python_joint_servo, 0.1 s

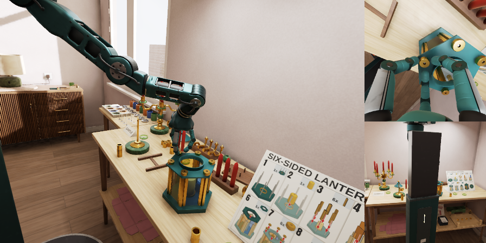R joints 49 47 36 30 -107 53, 439 -340 183, 0 -4 -100, -16 -99 4, 31, tips 0 -24 153, 20 12 153, -21 12 153. Torso joints 832. Base. Camera -92 -797 544, 72 62 -33, 67 -73 9
arm.servo_j([0.855, 0.825, 0.633, 0.518, -1.874, 0.924])
arm.gripper.move(0.031)
arm.move_thumb(0.000, -0.024, 0.153)
arm.move_index(0.020, 0.012, 0.153)
arm.move_middle(-0.021, 0.012, 0.153)
torso.move(0.832)
base.move(0.000, 0.000, 0.000)

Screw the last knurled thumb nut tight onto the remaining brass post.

arm.servo_j([0.801, 0.881, 0.534, 0.269, -1.970, 0.472])
arm.move_index(0.021, 0.012, 0.153)
arm.move_middle(-0.021, 0.012, 0.152)
